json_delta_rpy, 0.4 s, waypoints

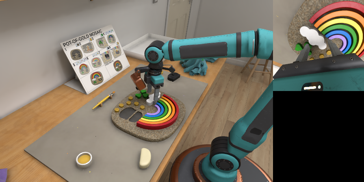R 423 187 77, 0 0 -100, -95 32 0, 63. Camera -124 783 645, 61 -55 -57, -65 -76 2

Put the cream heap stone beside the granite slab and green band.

{"arm": {"position": {"x": -104.3, "y": 121.9, "z": 13.3}, "rotation": {"roll": 0.2, "pitch": 0.1, "yaw": -13.6}, "grip": 0.83}}
